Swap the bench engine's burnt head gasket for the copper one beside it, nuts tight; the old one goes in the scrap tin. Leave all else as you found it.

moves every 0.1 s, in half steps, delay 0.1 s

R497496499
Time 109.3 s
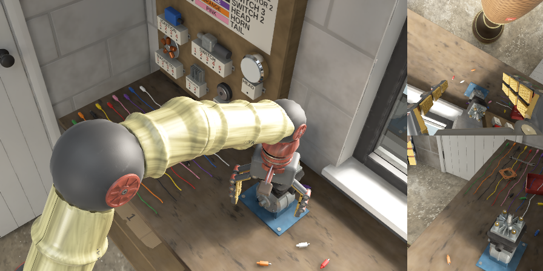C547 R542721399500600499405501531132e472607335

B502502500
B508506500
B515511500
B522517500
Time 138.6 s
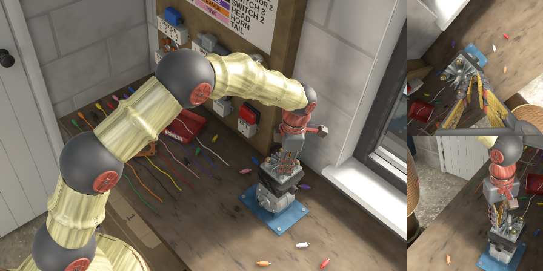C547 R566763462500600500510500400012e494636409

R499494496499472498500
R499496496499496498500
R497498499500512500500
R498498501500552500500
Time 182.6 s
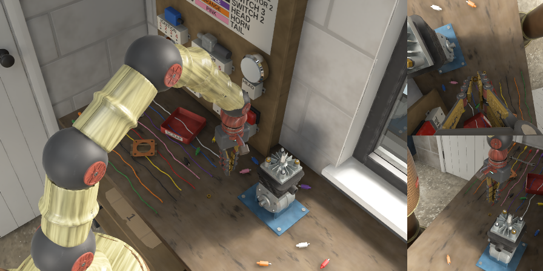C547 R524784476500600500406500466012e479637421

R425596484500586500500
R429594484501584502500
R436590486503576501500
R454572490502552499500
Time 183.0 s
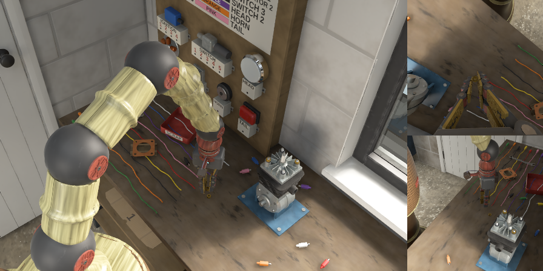C547 R508806473500600499404500529012e478647429

R474554492500528500500
R490542497
R499536496
R501520497502502499500
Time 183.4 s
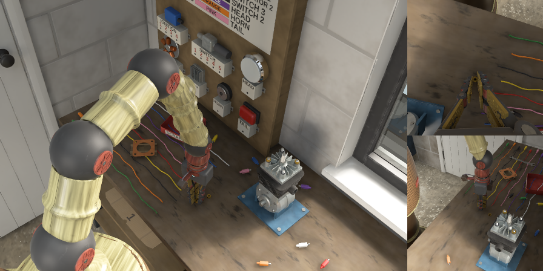C547 R501820472500600499415500552012e478655435

hold
hold
hold
hold
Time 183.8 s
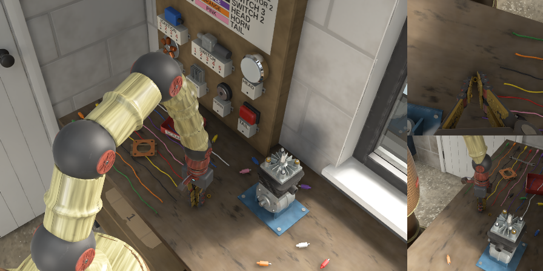C547 R501823472500600500415500553012e479658436

R502498499
hold
R502496499
hold
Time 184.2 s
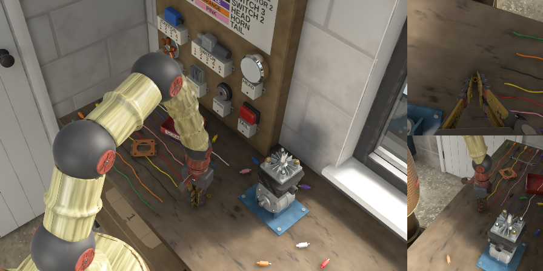C547 R502823472500600500415500553012e479658436

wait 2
R497498499500500500510
hold
R499496498
hold
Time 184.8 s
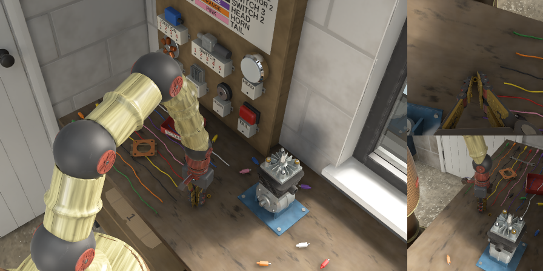C547 R502823473500600500415500553012e479658436

hold
hold
hold
hold
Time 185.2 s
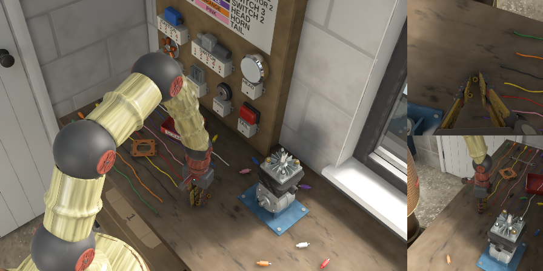C547 R502823472500600500415500553022e479658436

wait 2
R501472497
R506444498500506500497
R523420500500536500500
R540410501501568502500
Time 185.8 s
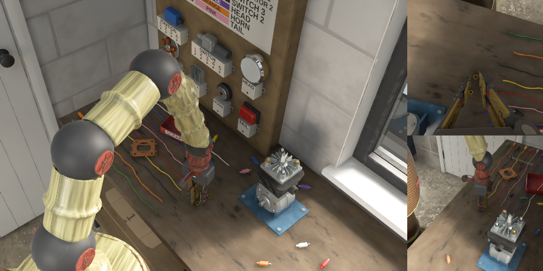C547 R503817473500600500416500555022e478653434

R552402503501584502500
R558400503499590503500
R558400503498592501500
R558398503498592501500
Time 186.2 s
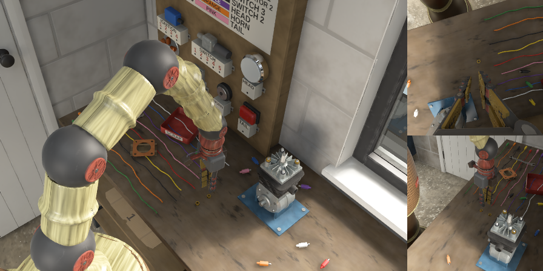C547 R513797473500600501461499592019e478641425

R556398502498592501500
R558398503500592500500
R560400503500592500500
R565404503498592501500
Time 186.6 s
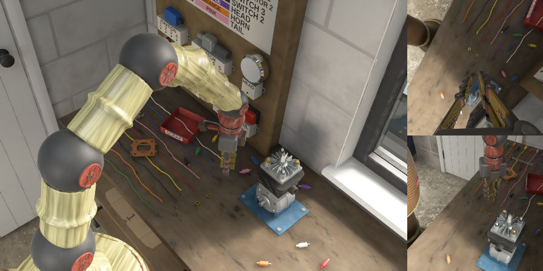C547 R526775473500600501529499596019e478632416

R573412504498592501500
R580424506500592500500
R586448504500586500500
R584476503500576500500
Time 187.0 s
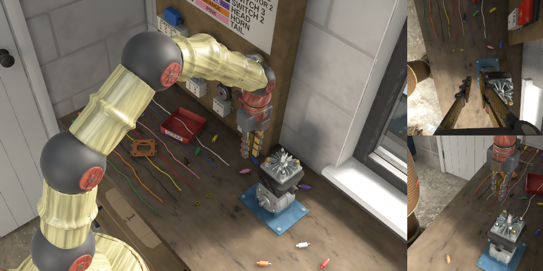C547 R542756474500600501584500554019e481628412

R556506502500548500500
R524524502500518500500
R502520499499504498500
hold
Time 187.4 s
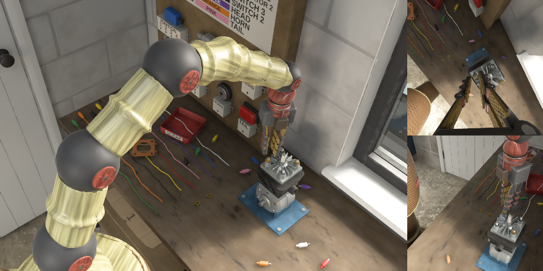C547 R556757475499600500598501519019e488633414

hold
hold
R499498498
hold
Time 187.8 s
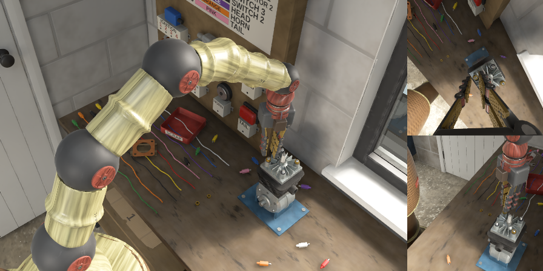C547 R555757474500600500598500519019e488634414

hold
hold
hold
hold
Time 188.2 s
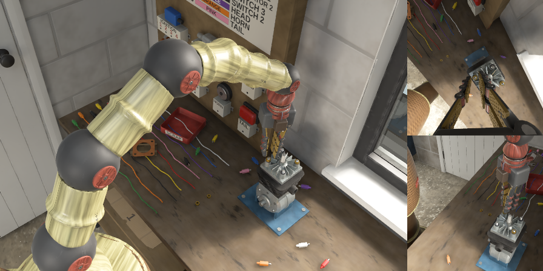C547 R556758475500600500598500519019e489634414

hold
R495496498
hold
hold
hold
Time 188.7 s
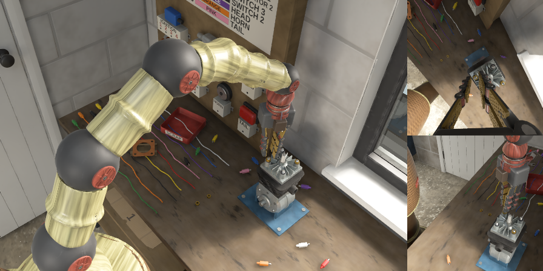C547 R555758474500600500598500519019e488634414

R497510499
R497522499
R497528499
R497522499
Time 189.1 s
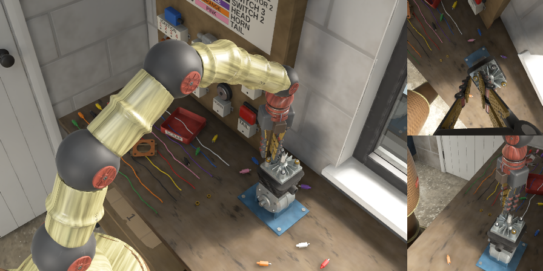C547 R555760474500600500598500519019e489635415

hold
R497500497
hold
R497496499500500500481
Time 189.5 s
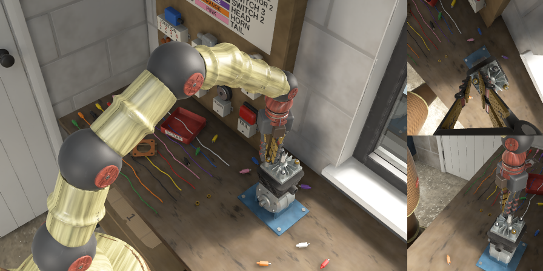C547 R555764474500600500598500519019e490636416

R497496499
hold
hold
hold
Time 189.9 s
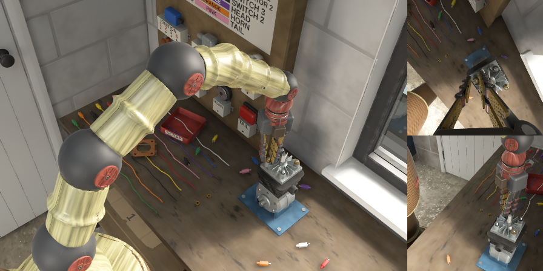C547 R555764474500600500598500519017e490636416

hold
hold
hold
hold
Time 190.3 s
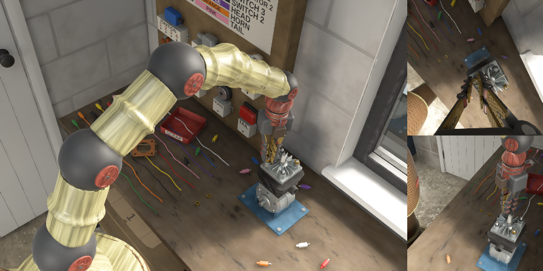C547 R556764474500600500598500519012e490636416

hold
R495496498500492500500
R495496498500480500500
R493496498500470500500
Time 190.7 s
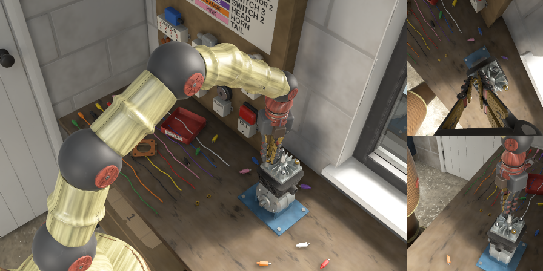C547 R555764474500600500597500523012e490636416

R493496498500462500500
R493496498500450500500
R493496498500442500500
R493496498500460500500
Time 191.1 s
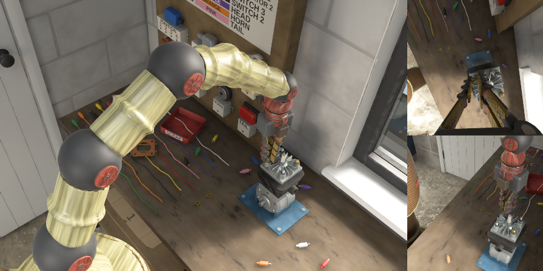C547 R555764474500600500585500552012e490636416

R493496498500484500500
hold
hold
R492496496500454500500
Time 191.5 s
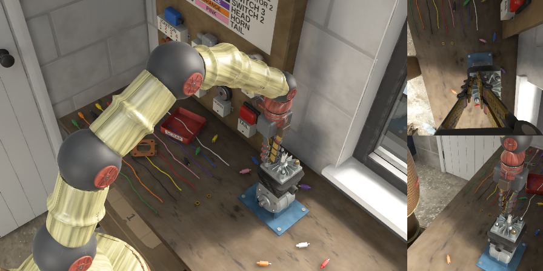C547 R555764474501600500578499563012e489636415

R492496494500408500500
R492496494500392500500
R494496494500392500500
R493496492500390500500
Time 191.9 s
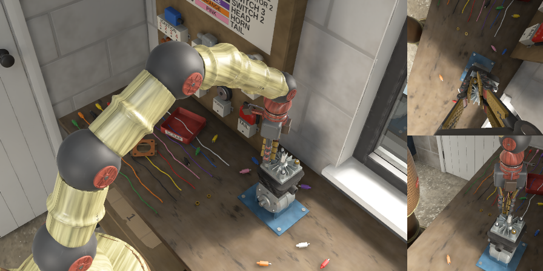C547 R555764474500600501525499597012e489635415

R493496492500390500500
R495496491499390498500
R496496493497390499500
R497496492497390499500
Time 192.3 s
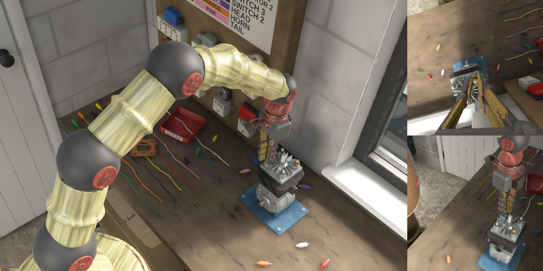C547 R555764473501600501446500584012e489635414

R497496492498390501500
R500496494500390500500
R500496494500390500500
R501496496499390498500
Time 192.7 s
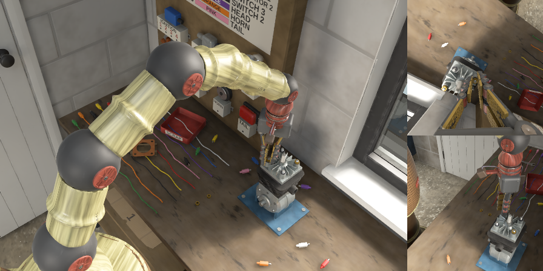C547 R556764472500600501402500518012e489635414

R501496496499390498500
R501496497499390498500
R499496498499390498500
R499496498499390498500
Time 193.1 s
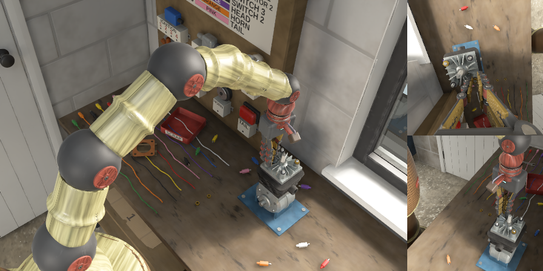C547 R556764473500600501420500440012e490636414

R500496500499390498500
R498496501499390498500
R498496501499390498500
R496496501499390498500
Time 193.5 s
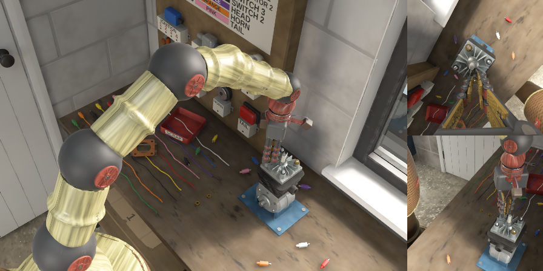C547 R557764473500600500489500401012e491636415

R496496501501398497510
R496496499502434499508
R497496499500472500500
R497496499500494500500
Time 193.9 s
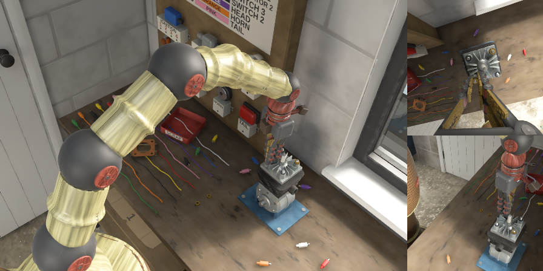C547 R557764474500600501547501412012e491637415

R497496497500512500500
R494496496500552500500
R490496495500592500500
R490496495500612500500
